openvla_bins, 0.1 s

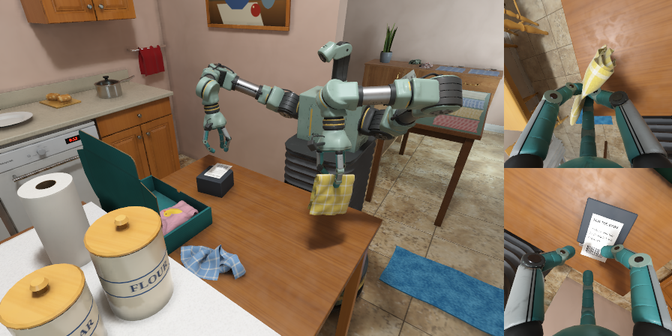R -131 -83 1213, 16 91 39, -78 -13 61, 45, tips 0 -31 147, 26 15 147, -26 15 147. L 236 38 853, 6 98 20, -92 -3 40, 0, tips 0 4 147, 10 -8 149, -6 -3 147. Base. Camera 710, -1 -87 -50

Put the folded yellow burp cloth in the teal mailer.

128 128 128 128 128 128 81 128 128 128 128 128 128 128 128 128 129 128 128 128 128 128 82 128 128 128 128 128 128 128 128 128 128 127 127
